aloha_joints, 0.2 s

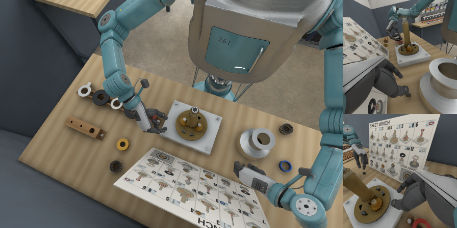R joints 50 52 -47 104 89 -58 35, 475 -146 98, -37 62 -69, 93 31 -21, 13, tips 15 27 124, 16 67 125, 6 44 74. L joints 67 28 -50 56 100 -95 -48, 503 179 67, -47 -9 -88, -19 98 0, 16, tips 15 -26 124, 15 -68 126, 7 -44 74. Torso joints 298. Base. Camera 643 -20 725, -32 -17 -93, -39 92 -4
[1.172, 0.489, -0.875, 0.980, 1.750, -1.663, -0.842, 0.16, 0.015, -0.026, 0.124, 0.015, -0.068, 0.126, 0.007, -0.044, 0.074, 0.869, 0.904, -0.821, 1.807, 1.555, -1.005, 0.608, 0.14, 0.015, 0.027, 0.124, 0.016, 0.067, 0.125, 0.006, 0.044, 0.074, 0.298, 0.000, 0.000, 0.000]

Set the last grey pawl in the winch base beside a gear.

[1.194, 0.480, -0.902, 0.947, 1.716, -1.740, -1.060, 0.16, 0.015, -0.025, 0.124, 0.015, -0.068, 0.126, 0.007, -0.044, 0.074, 0.869, 0.904, -0.821, 1.807, 1.555, -1.005, 0.608, 0.14, 0.015, 0.027, 0.124, 0.015, 0.066, 0.125, 0.006, 0.044, 0.074, 0.298, 0.000, 0.000, 0.000]
